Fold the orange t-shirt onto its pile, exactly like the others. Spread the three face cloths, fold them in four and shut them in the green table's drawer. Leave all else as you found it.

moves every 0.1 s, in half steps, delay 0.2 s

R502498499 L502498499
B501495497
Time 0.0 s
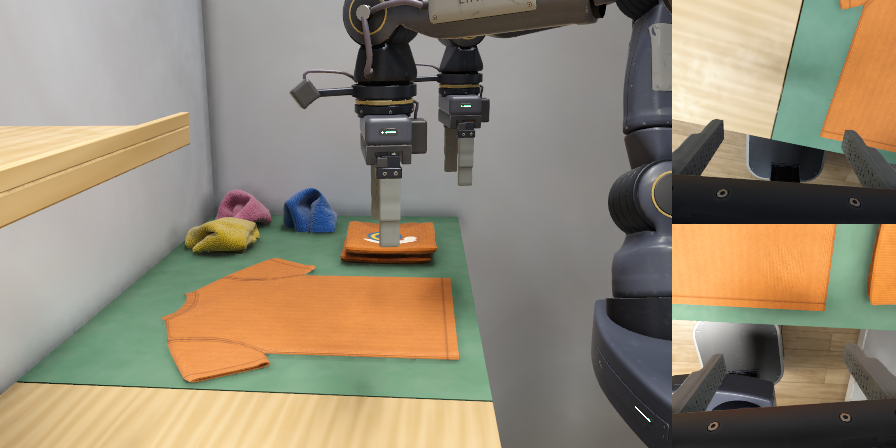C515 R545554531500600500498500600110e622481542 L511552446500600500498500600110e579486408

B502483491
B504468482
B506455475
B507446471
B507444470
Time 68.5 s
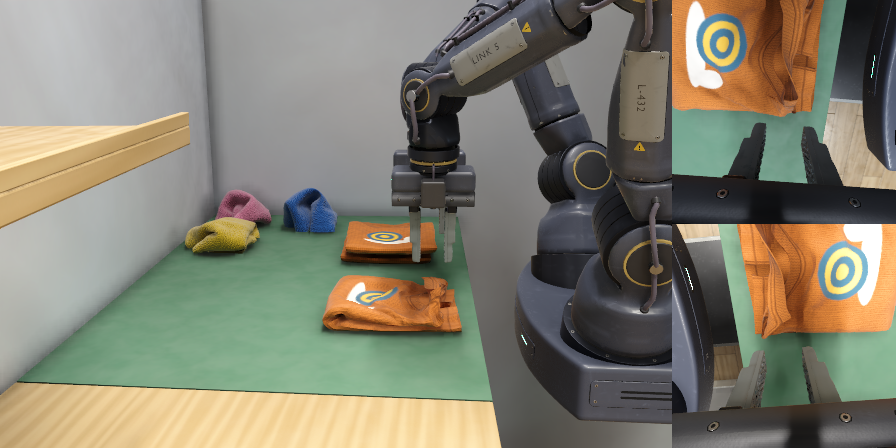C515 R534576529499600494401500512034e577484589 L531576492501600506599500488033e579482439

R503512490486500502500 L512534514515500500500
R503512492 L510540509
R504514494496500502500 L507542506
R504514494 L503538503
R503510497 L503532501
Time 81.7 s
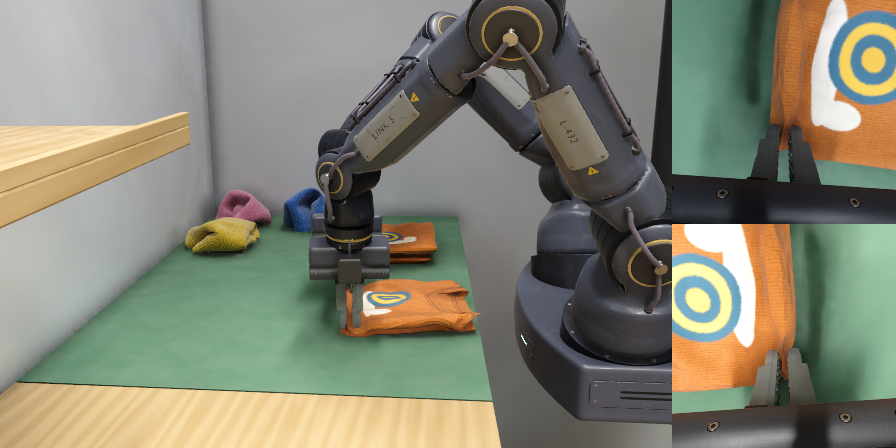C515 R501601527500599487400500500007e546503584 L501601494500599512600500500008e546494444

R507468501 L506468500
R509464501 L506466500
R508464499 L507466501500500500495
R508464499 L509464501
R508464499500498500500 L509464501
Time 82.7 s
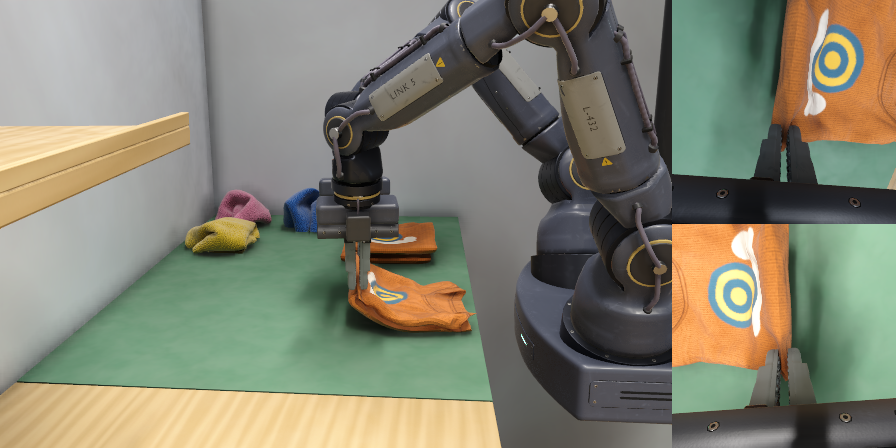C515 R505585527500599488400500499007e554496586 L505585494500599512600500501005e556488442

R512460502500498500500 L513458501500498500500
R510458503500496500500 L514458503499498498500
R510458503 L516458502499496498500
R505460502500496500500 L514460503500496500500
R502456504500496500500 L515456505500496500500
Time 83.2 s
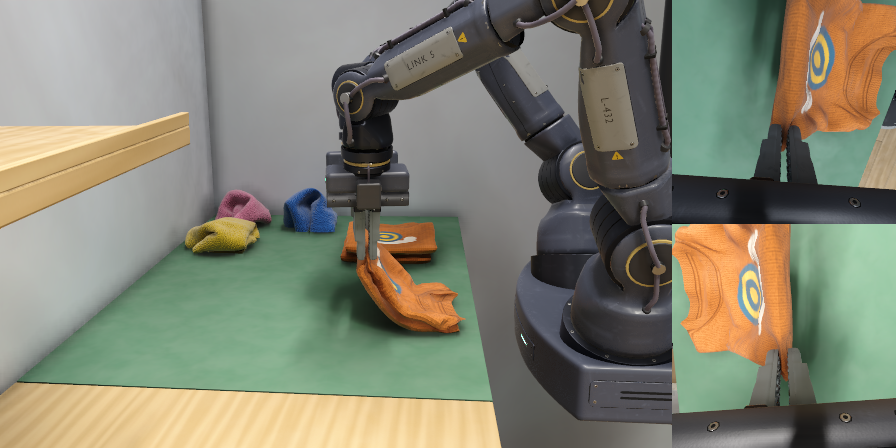C515 R508574527500599488400500497007e560492587 L508574494500599512600500503005e564485441

R502454506500492500500 L516454507500494500500
R503452507500490500500 L516452508500490500500
R504450509500488500500 L517450510500488500500
R502448510500488500500 L517448510500486500500
R502450510502486499500 L515450511500486500500
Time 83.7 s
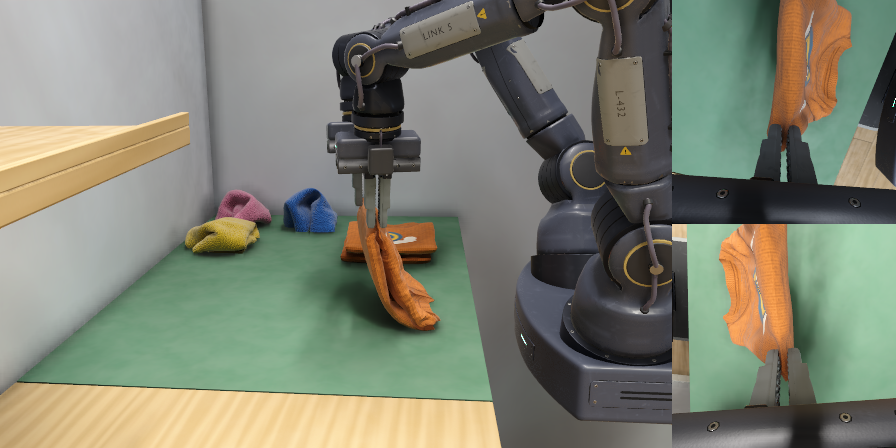C515 R508562528501599488400500491007e564490588 L512562495499599512600500508005e571483440

R502454510502486499500 L514452514500486500500
R502456510500486500500 L514456514500486500500
R503462507500488500500 L513462512500488500500
R502470506500490500500 L512472508499490498500
R502478504500492500500 L509476505500492500500
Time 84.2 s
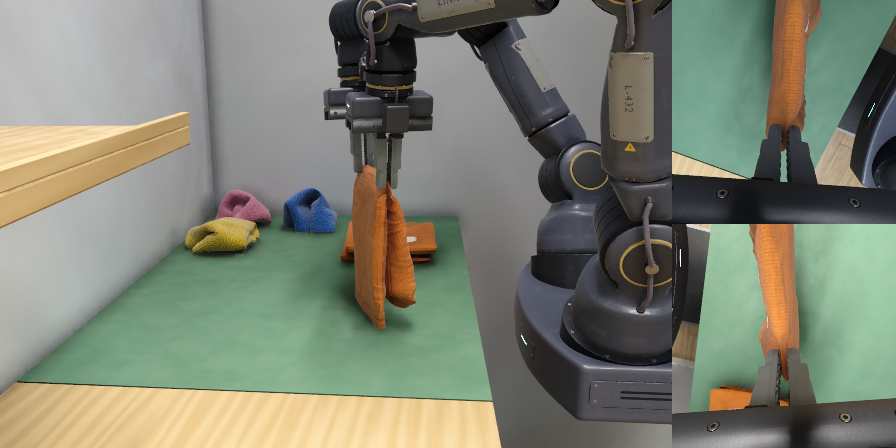C515 R508550531503599488402500479007e566489589 L515550499497599512598500521005e575482440

R502488504 L506486504500496500500
hold
hold
hold
hold
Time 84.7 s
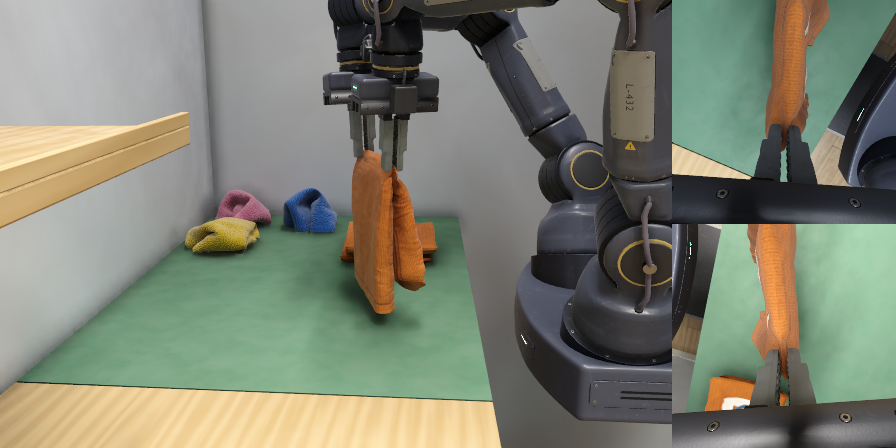C515 R508545532504599488404500473007e566489589 L517545500497599511597500526005e576482441

L502500499
hold
hold
hold
hold
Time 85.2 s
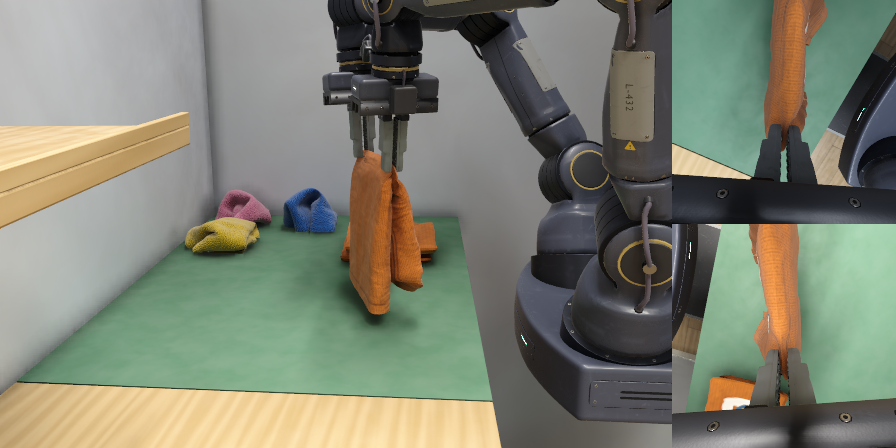C515 R508545532504599488404500473007e566489589 L517545500497599511597500526005e576482441

hold
hold
hold
hold
hold
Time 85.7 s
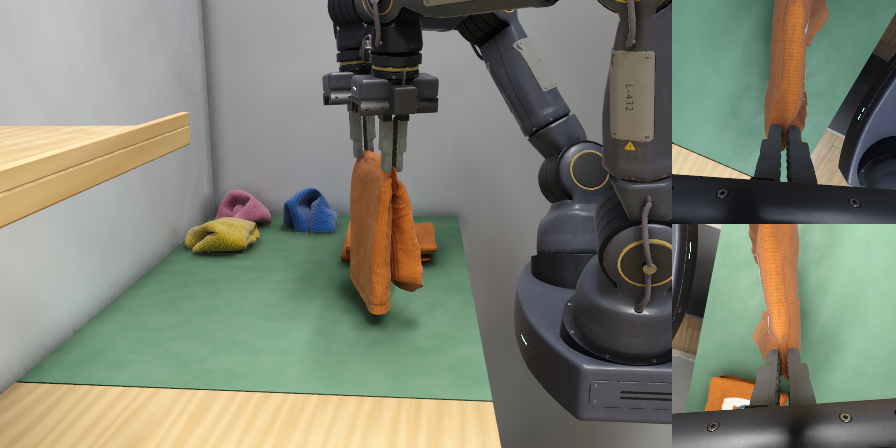C515 R508545532504599488404500473007e566489589 L517545500497599511597500526005e576482441

hold
hold
hold
R499494498500494500500 L504496500502494499500
R497492497501488497500 L508492503501486497500
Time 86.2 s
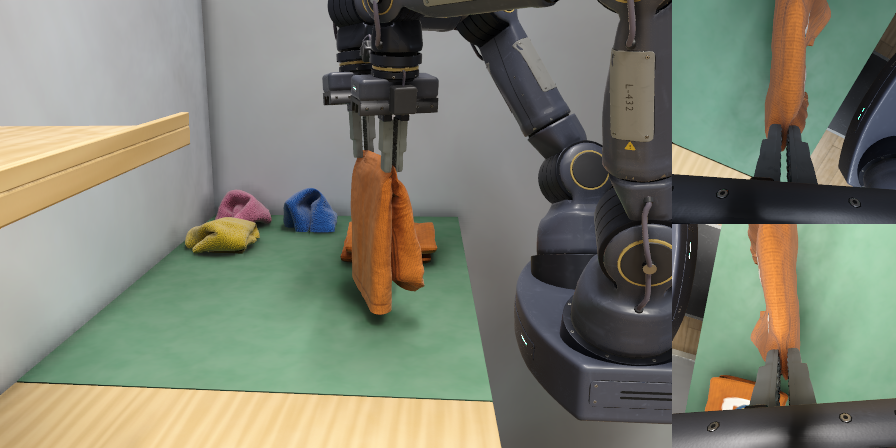C515 R508545532504599488404500473007e566489589 L517545500497599511597500526005e576482441

R496490495501484497500 L510490504501482497500
R493488494501482497500 L512488504503480497500
R493486494503478497500 L515486505503478497500
R491486493503478497500 L515486505502478495500
R491486493502478495500 L516486507502478495500
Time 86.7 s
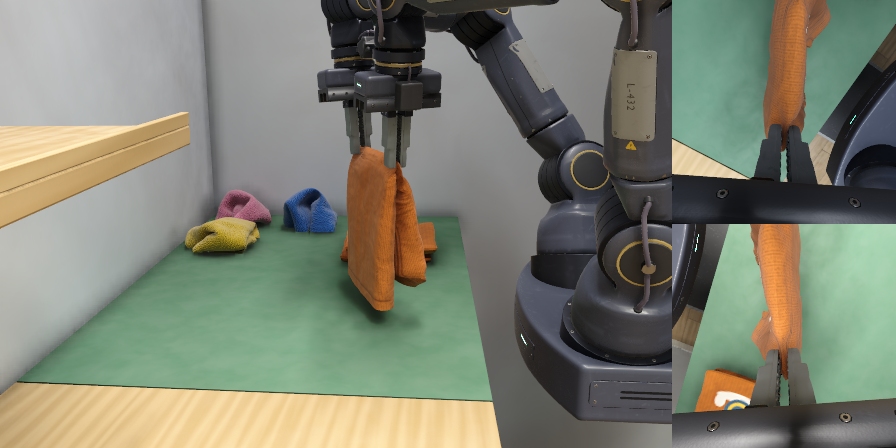C515 R507543531507599490407502463007e563490587 L518543501498599512593498537005e578481440

R493486494502478495500 L515486505503476497500
R493488494503478497500 L513488506503478497500
R494488496501482497500 L512488504503482497500
R494490496501486497500 L510490504501486497500
R497492497501488497500 L508492503501488497500
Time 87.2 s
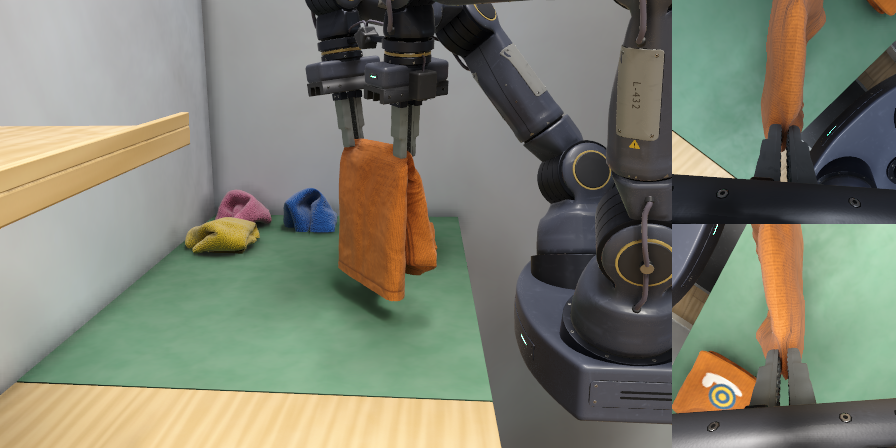C515 R504540529512599494417507445007e556493582 L522540502499599514583493555005e580481440

L505496502
hold
R503500501501500502495
hold
hold
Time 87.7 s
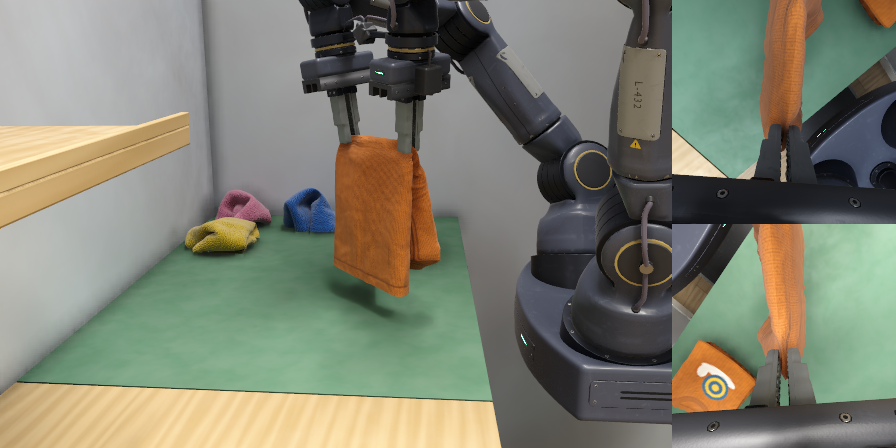C515 R503538528515599496422509438007e554495580 L523539503499599515578491562005e580481440

L502500499500498500500
hold
L503498501
L503498501
hold
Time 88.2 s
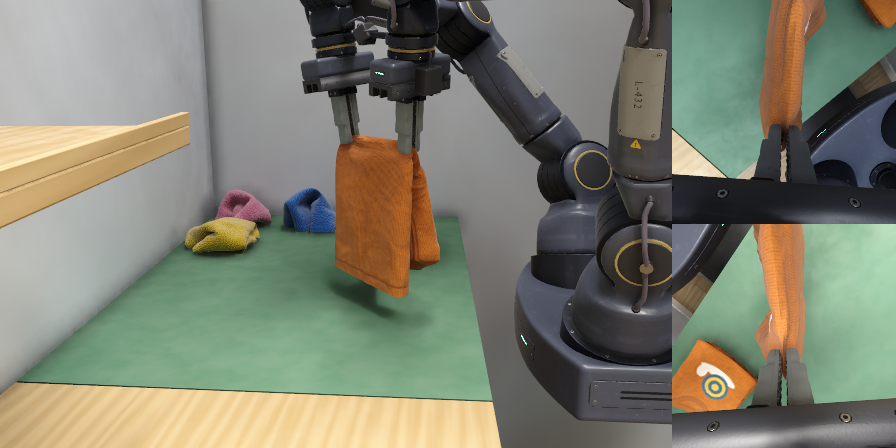C515 R503539528514599496422508439005e554495580 L523539502499599515578491562005e581481440

hold
B500498500
B500488500
R503498501 B500473500
B500458500
L503498507498500501500 B500449499
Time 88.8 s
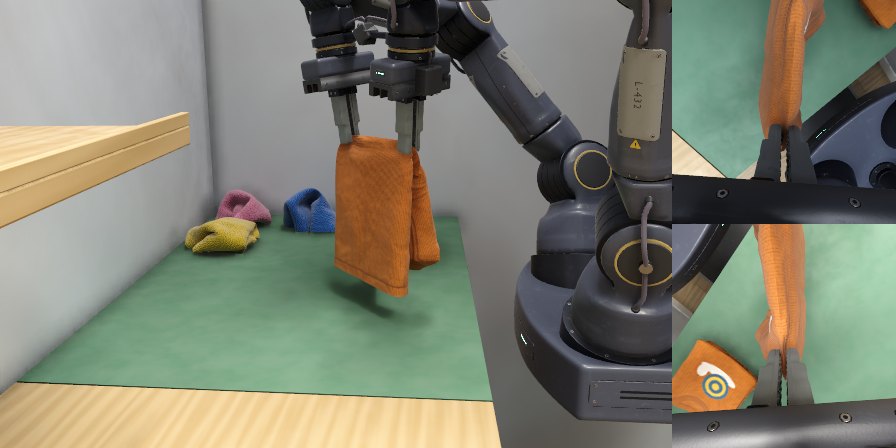C515 R503539529514599496422509439005e554495582 L523539503499599516578491562005e581481442

B500447499
B500451500
B501460500
B500476500
hold
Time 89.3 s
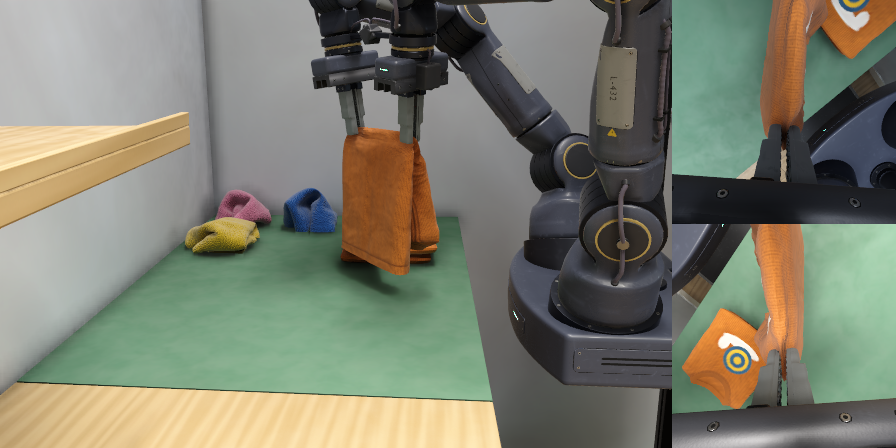C515 R506538556514599496421508439005e557495607 L526539530499599515578491562005e584481467

hold
hold
hold
hold
hold
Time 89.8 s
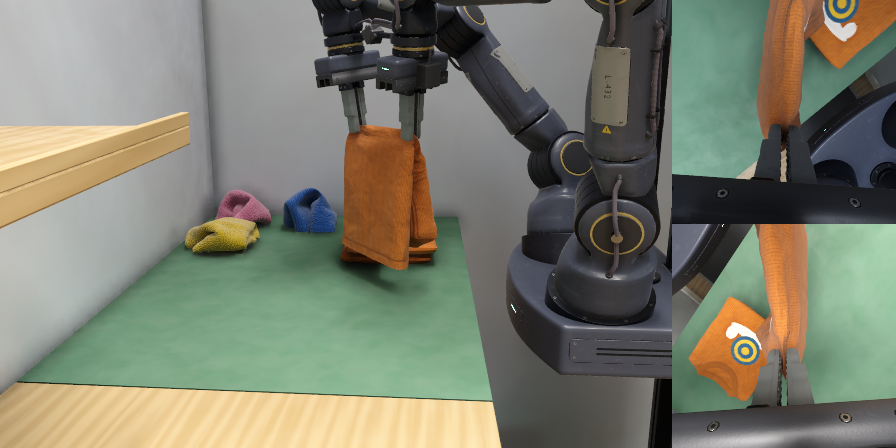C515 R507538561514599496421509439005e558495613 L527539535499599515578491562005e584481473

hold
hold
hold
hold
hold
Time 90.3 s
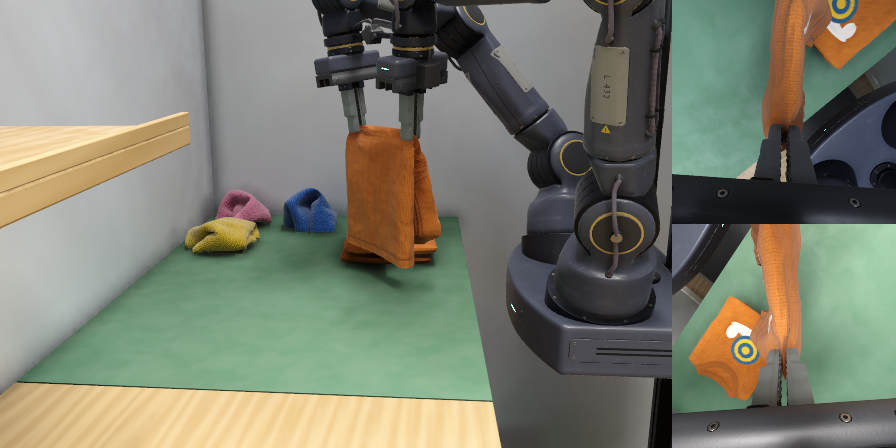C515 R507538561514599496421508439005e558495613 L527539535499599515578491562005e584481473

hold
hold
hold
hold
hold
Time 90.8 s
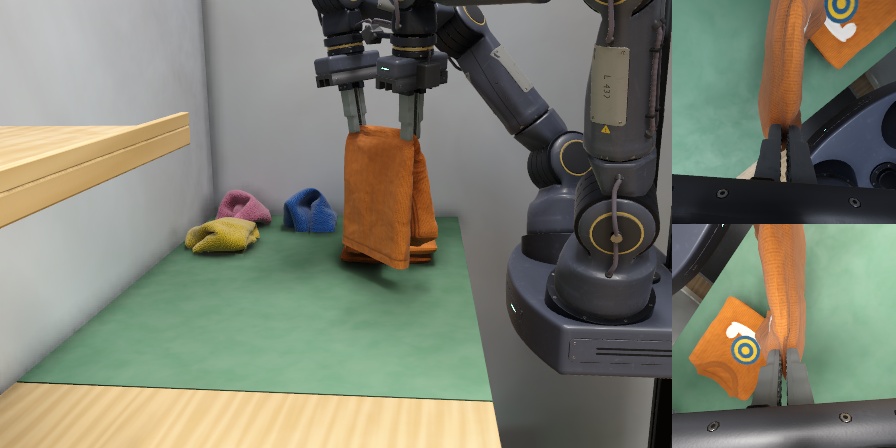C515 R507538561514599496421508439005e558495613 L527539535499599515578491562005e584481473

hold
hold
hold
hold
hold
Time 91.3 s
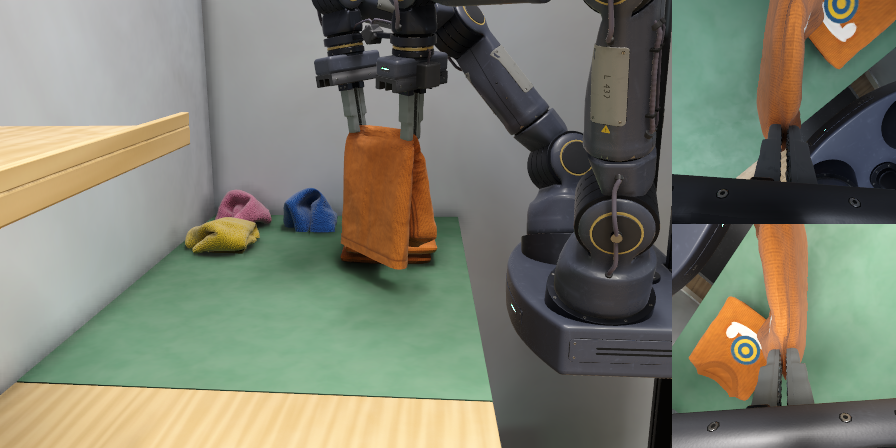C515 R507538561514599496421508439005e558495613 L527539535499599515578491562005e584481473

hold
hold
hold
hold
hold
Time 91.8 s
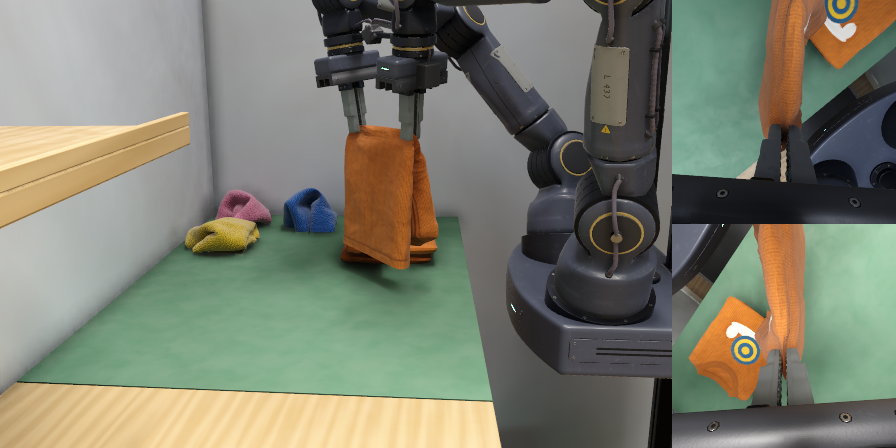C515 R507538561514599496421508439005e558495613 L527539535499599515578491562005e584481473

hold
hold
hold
R501498508502496499500 L505498511502496499500
R502498516503492497500 L508498525503492497500
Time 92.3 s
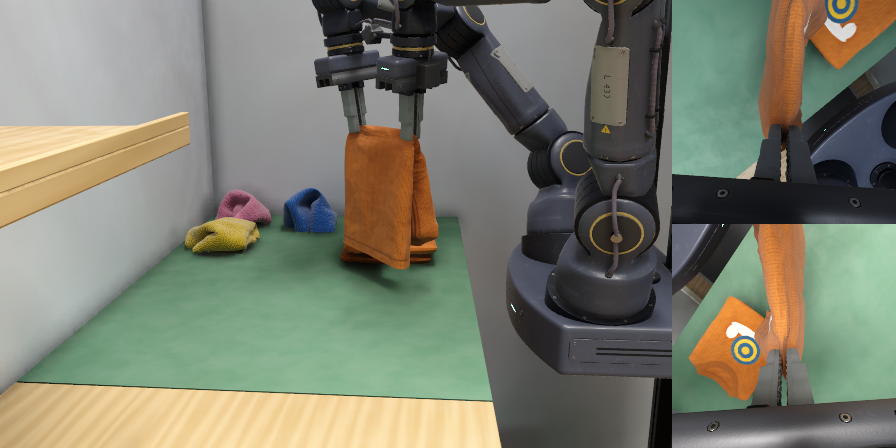C515 R507538561514599496421508439005e558495613 L527539535499599515578491562005e584481473

R502500525505490496500 L510498535505488496500
R500500528505488496500 L511500537505488496500
R501498530505486496500 L514498540505486496500
R501498530507484495500 L513498542507486495500
R501498534507484495500 L514498546507484495500
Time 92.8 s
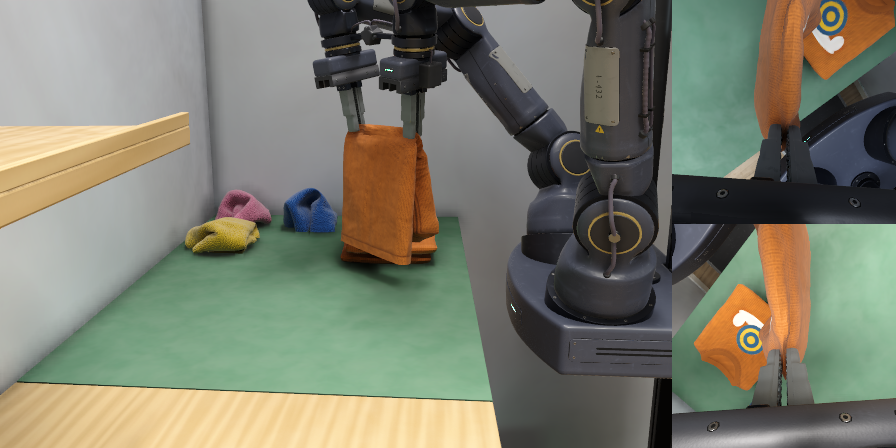C515 R507538566517599500427513433005e557495614 L529539543501598518572487568005e582481474

R501500534506484493500 L513498549507484495500
R502498536506482493500 L515498552507482495500
R502498536509482494500 L514498550509482494500
R502498538509482494500e508492493 L515498552509484494500
R502498538509484494500e517484484 L514498550509484494500
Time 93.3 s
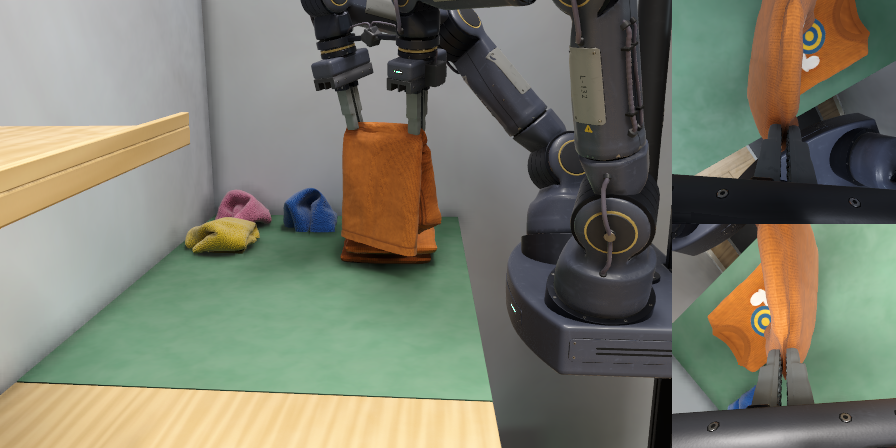C515 R506538576522597509439520423005e556496615 L532539555502597524561480577005e577481478

R502498536507484495500e518482482 L514500550507484495500
R503498535507482495500e516484485 L514500550507482495500
R503498535507484495500e513488488 L512498551507484495500
R503498533507486495500e510492492 L511498547507486495500
R503500533507486497500e509494496 L509500548507486497500
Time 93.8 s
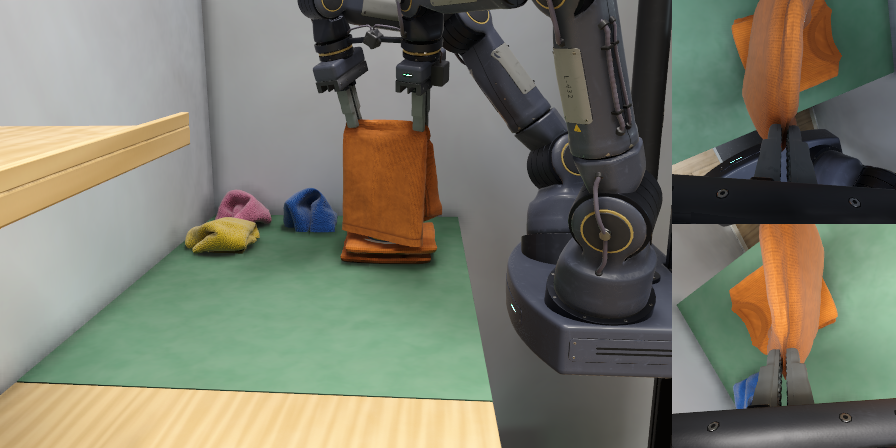C515 R507538585524595519453528417005e560493612 L535539569503595530547472584005e572481483

R505500535507484497500e510494503 L510500550509484496500
R505498535507484497500 L510498552509484496500
R504498537509484496500 L510498552507486497500
R505500539509484496500 L511500554507486497500
R505500539508486499500 L509502555510484498500
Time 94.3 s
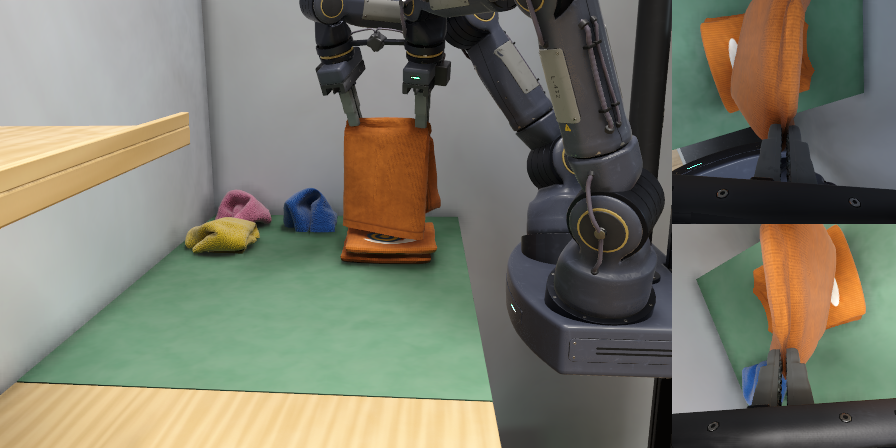C515 R507539595524593528465535413005e563491612 L537539583502593537535465587005e568482489

R505500539508486499500 L510500556510484498500
R507500538508484499500 L511500554510484498500
R506500536508484499500 L510500552508484499500
R505500535508486499500 L510502550508486499500
R505500533507486497500 L509500548508488499500
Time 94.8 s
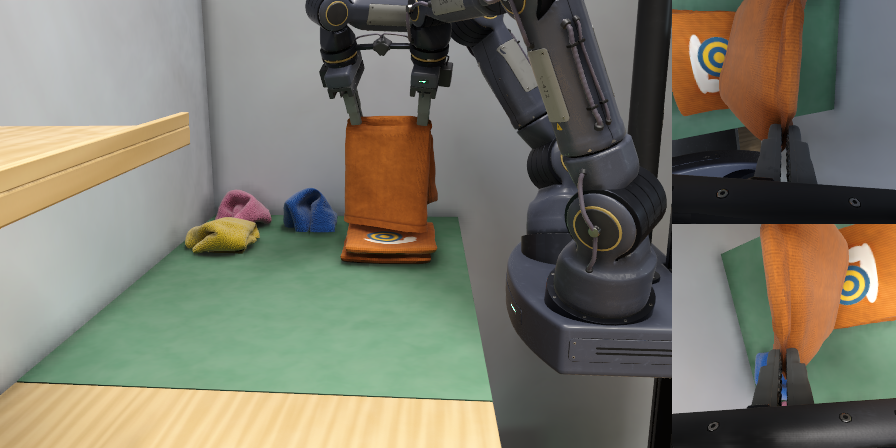C515 R508539605521590538478543412005e566489615 L539539598498590544521457588005e566482497

R504500531507488497500 L507500545508488499500
R504500526506488500500 L507500538506488500500
R505500524506490500500 L507500534506490500500
R503500518504492500500 L507498527506492500500
R501500513504494498500 L506500519504494498500
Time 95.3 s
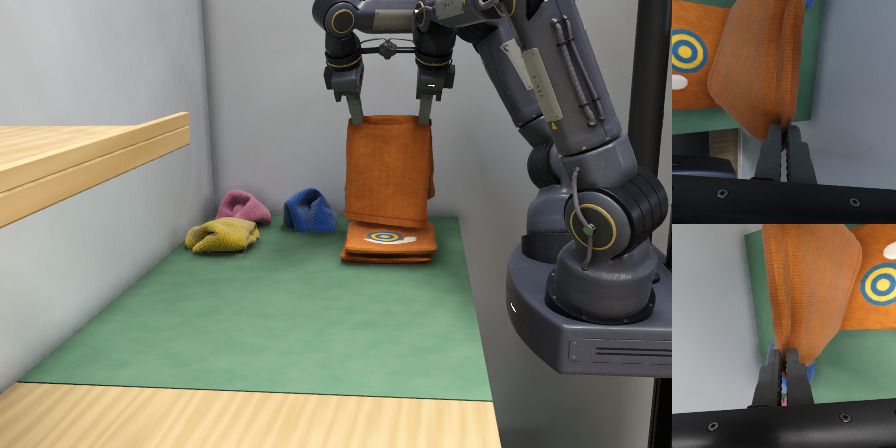C515 R509540614518587546489548413005e570488618 L541540610494587549511452587005e565482505

R502498506 L504500509502496499500
R503498501
hold
hold
hold
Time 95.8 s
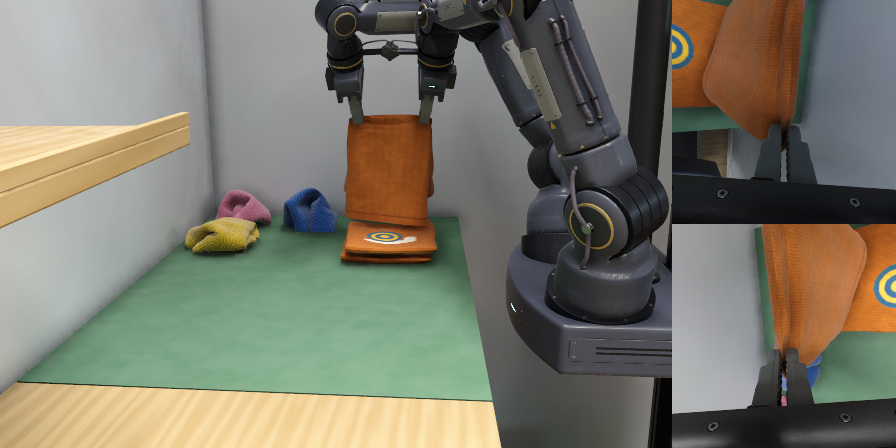C515 R509540617517586548492550414005e571488619 L542540613492586551508450586005e565483508

hold
R502498495
hold
hold
hold
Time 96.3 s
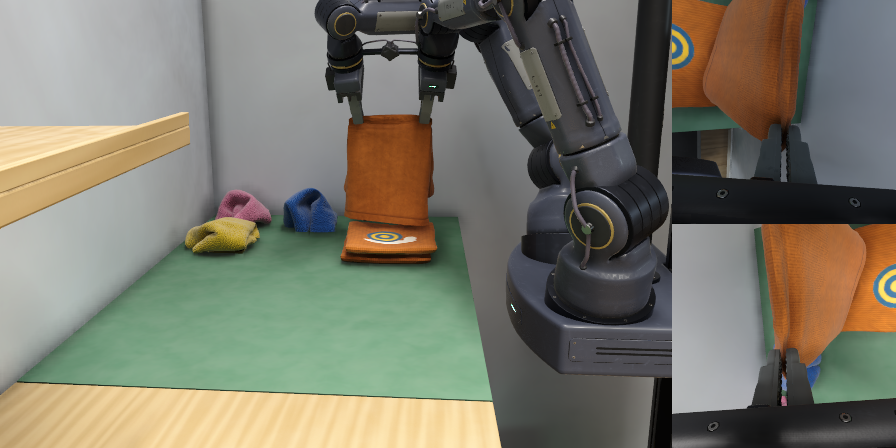C515 R509540616517586548492550414005e571488619 L542540613492586551508450586005e565483508

hold
hold
hold
hold
hold
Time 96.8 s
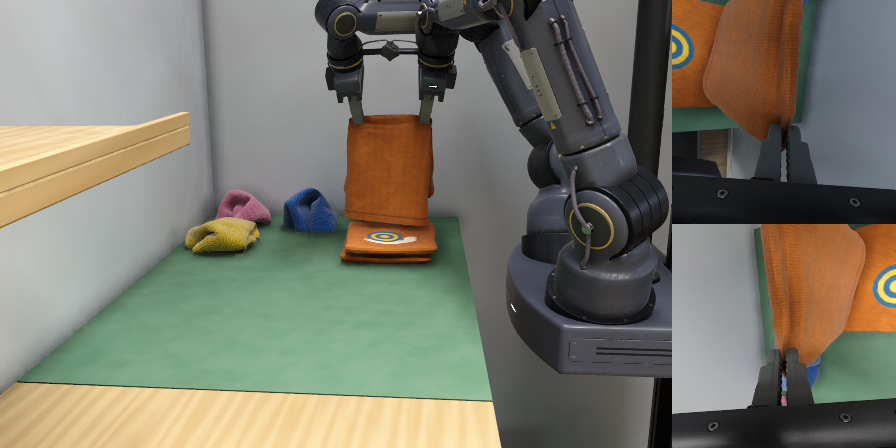C515 R509540616517586548492550414005e571488619 L542540613492586551508450586005e565483508

hold
hold
hold
hold
R506500510501506502500 L505498502502506499500
R512502523503514501500 L507500506502514499500
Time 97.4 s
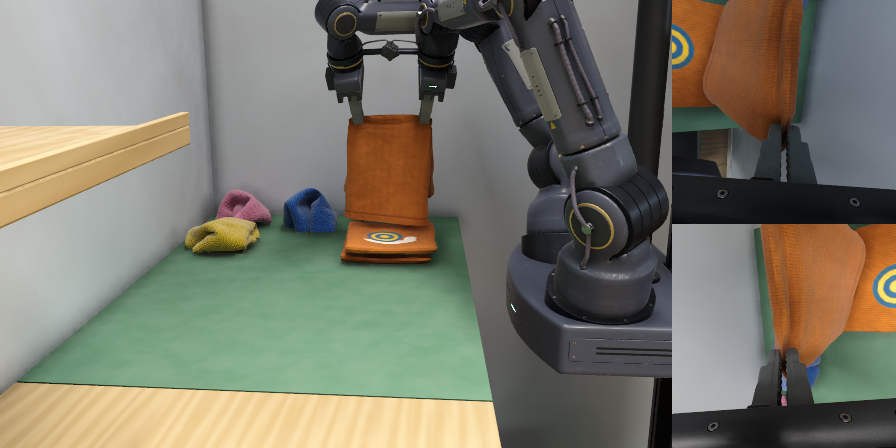C515 R509540616517586548492550414005e571488619 L542540613492586551508450586005e565483508

R515502533502518499500 L510502509502518499500
R515502533502520499500 L510504509502520499500
R512504523503514501500 L509504505502516499500
R509508511503508501500 L507508501502508499500
R505518502500504500500 L505518496
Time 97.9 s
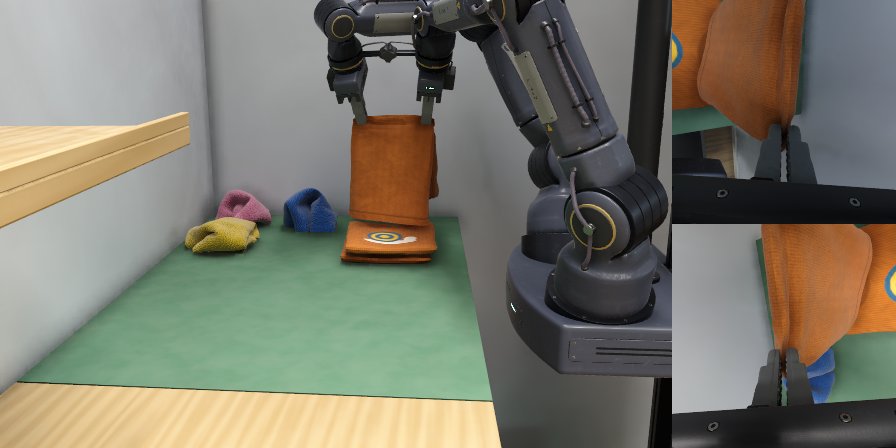C515 R511541622523585547482551416005e572488621 L543540615499585552518449584005e562484509

R502526495500502500500 L501526493500502500500
R500528489 L499528487
R500526485 L500528485
R499524481 L500524483503498501500
R498522479502498499500 L500522483
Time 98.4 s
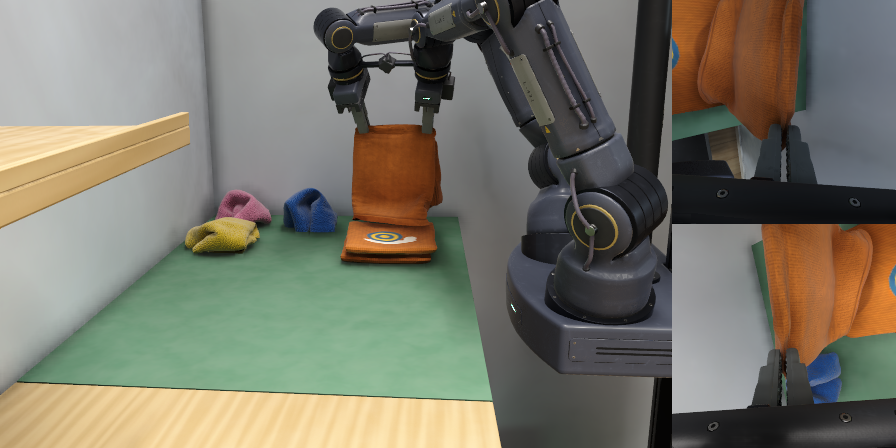C515 R512546623524585546478552417005e571488621 L544546615502585552522449583005e560485508

R497520477 L498520479502496499500
R497520476503496501500 L498520479502496499500
R498520475503496501500 L497520477504498498500
R498520475504496498500 L498520479504498498500
R497520476504498498500 L498520479504496498500
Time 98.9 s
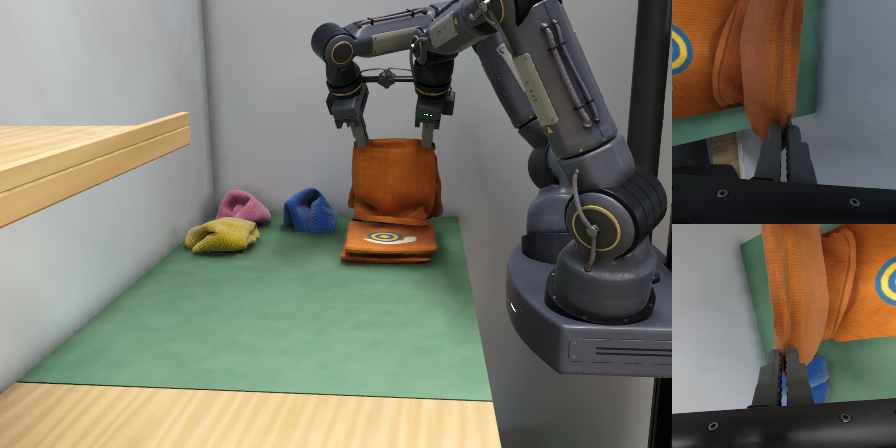C515 R511552618524585548479553417005e568489620 L543552610501584554520447583005e561484504

R497518477504498498500 L500520478
R499518477504496498500 L500518478504498500500
R498520475 L498518479504498500500
R497520477504498500500 L498518479504496498500
R497520477504498500500 L499520481504496498500
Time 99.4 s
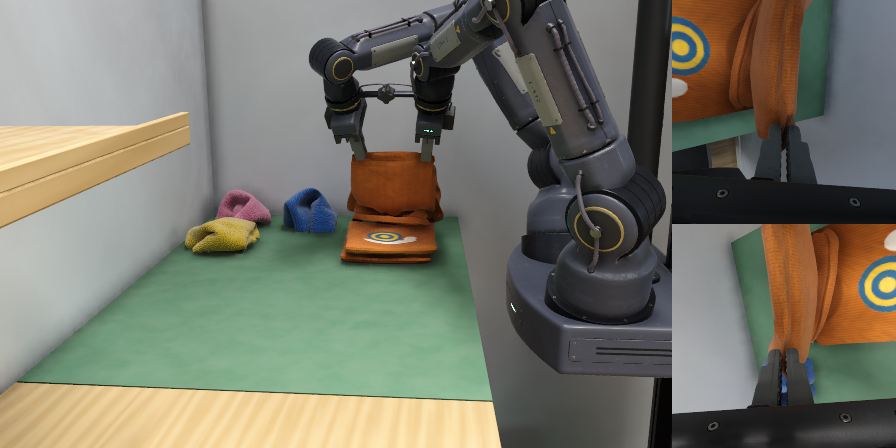C515 R510558612524583551482555419005e564491616 L542558605500583556518445581005e561484500

R497518477504496500500 L500520478504498498500
R499518477504496500500 L498520479504498500500
R499520477506498500500 L498520479506496500500
R497520477506498498500 L501520480
R497520477504498498500 L501520480504498498500
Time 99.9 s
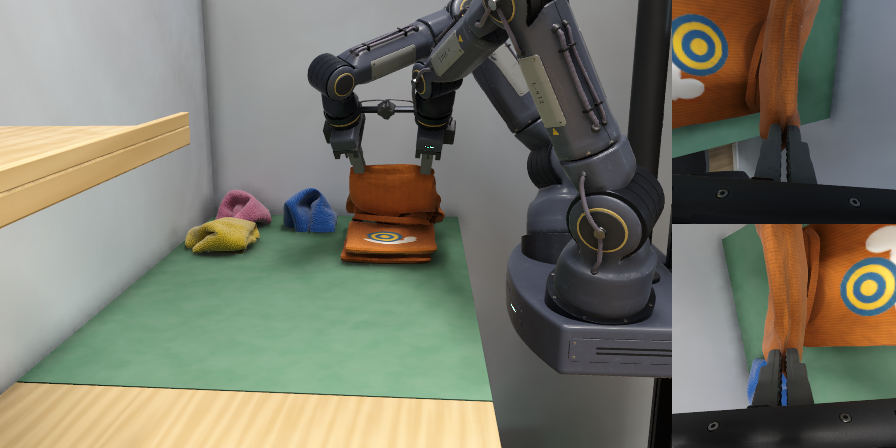C515 R509564606522581555484558420005e560493613 L541564599499581559516442580005e561484496

R499520477504496498500 L499520481504498498500
R499520477 L499520481504498498500
R498520479504498500500 L499520481504496498500
R498520479504498500500 L499520481504496500500
R499520477504496500500 L499520481504496500500
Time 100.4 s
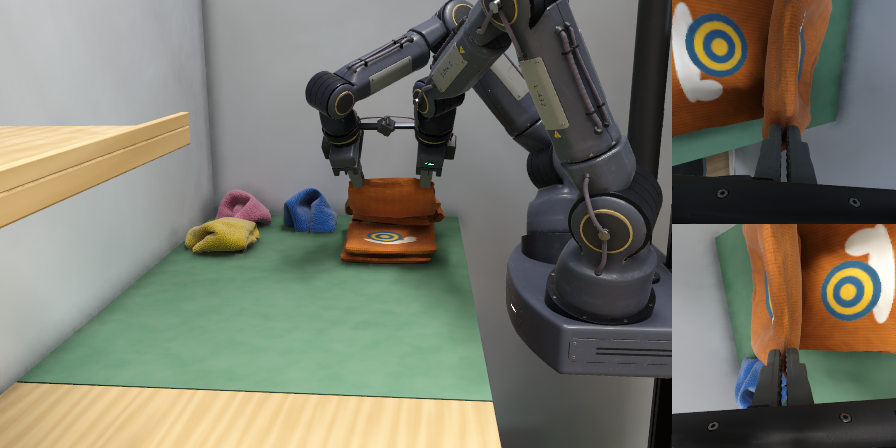C515 R508569600522578558487562422005e555496608 L540569594499578562513438578005e560485492

R497518477 L501520480504498498500
R498520479504496498500 L501520480504498498500
R498520479 L499520481504496500500
R500520478504498500500 L499520481
R500520478504498500500 L499520481504498498500
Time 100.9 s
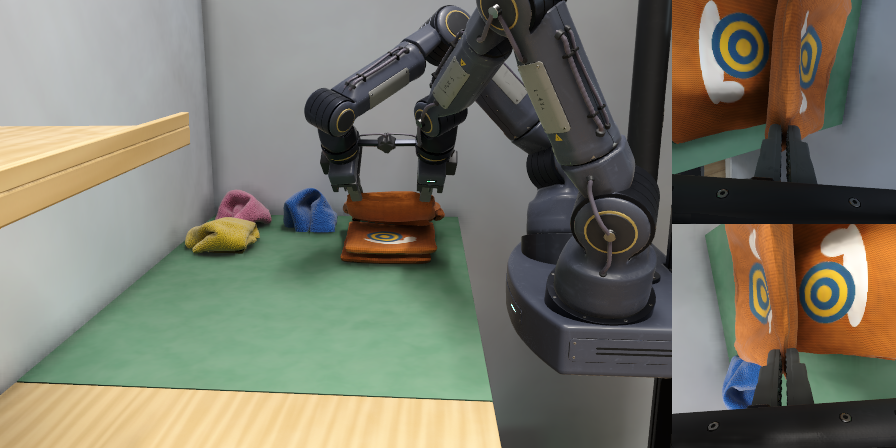C515 R507575594521576562489564424005e551499603 L540575589497576565511435576005e558486488

R500520478504496500500 L500522483504498498500
R497520477 L501522480504498500500
R499522477504498498500 L500522478504498500500
R499524477504498498500 L500524478504496498500
R498526475504498500500 L499526477504496498500
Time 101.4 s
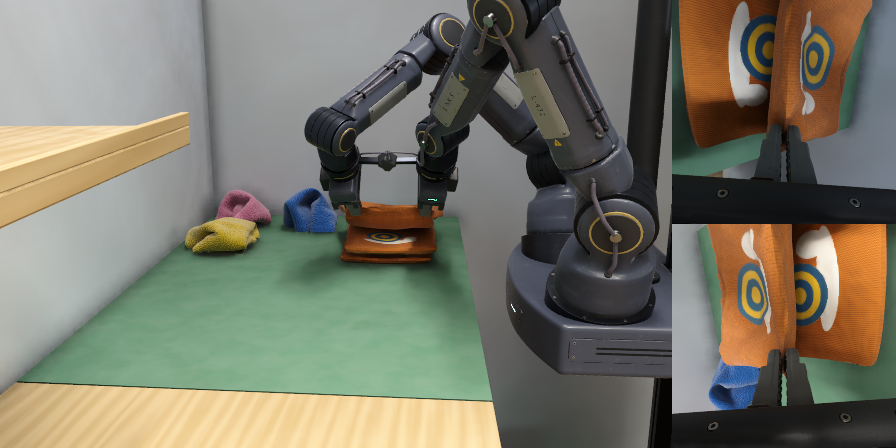C515 R506581588519574565491567426005e547503597 L539581584496573568509433574005e555489485

R498524475504498500500 L499524477504498500500
R499522477504498500500 L498522479504498500500
R499518481 L500518483
R501514487502498499500 L502514488502500499500
R501506493 L502506495
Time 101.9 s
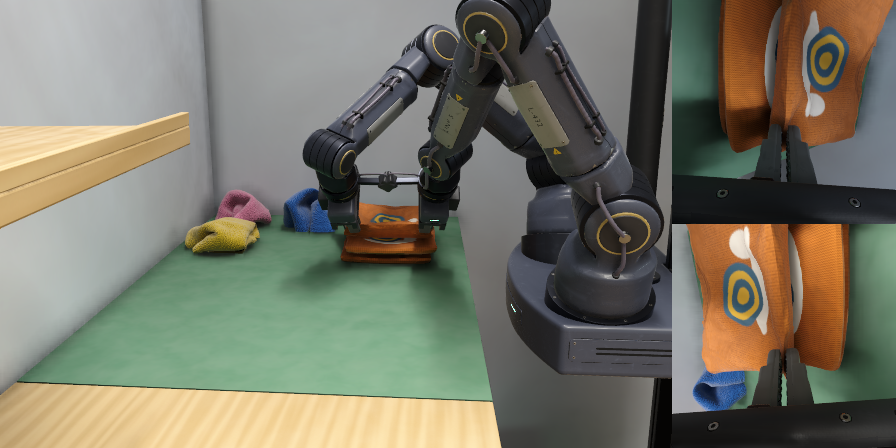C515 R506587581519571568492570429005e543508591 L538587578494571570507430571005e550493480

L501502497
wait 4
R501500502
hold
hold
hold
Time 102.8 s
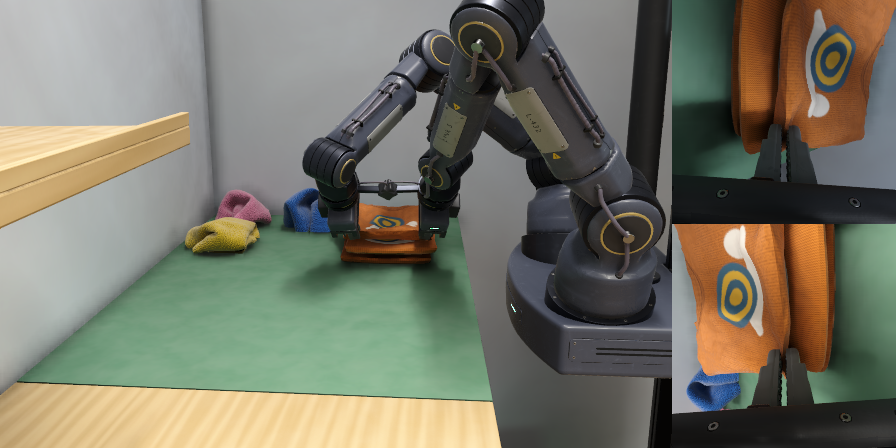C515 R505590580518570569493571430005e542510589 L538589576495570571507429570005e548495478

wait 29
R501498497 L501500497
R502498495 L500500494
R501498491 L501500491
R501500491 L501500491
R501500491 L501500491
R501498493 L501500493
L503500497500498500500
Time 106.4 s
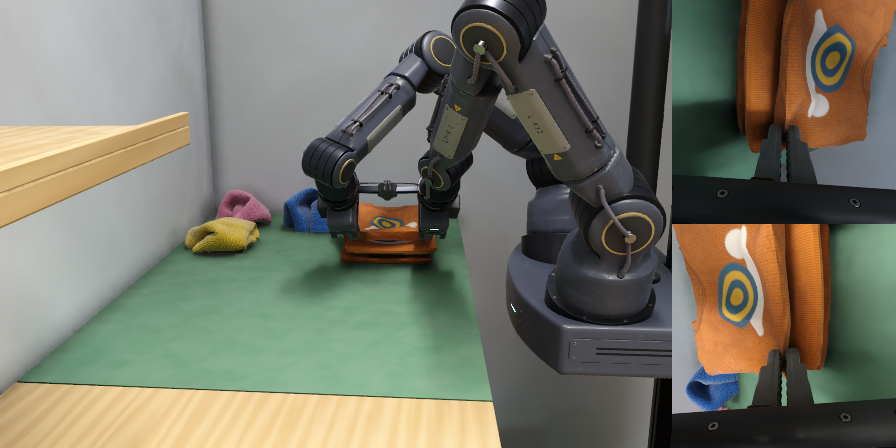C515 R505589578518570569493571429005e542511588 L538589575495570571507429570005e548495476

L502500499
R503500501
hold
R503498501500500500510
R502498499500500500503
R502498499500500500506 L502500499498500501510
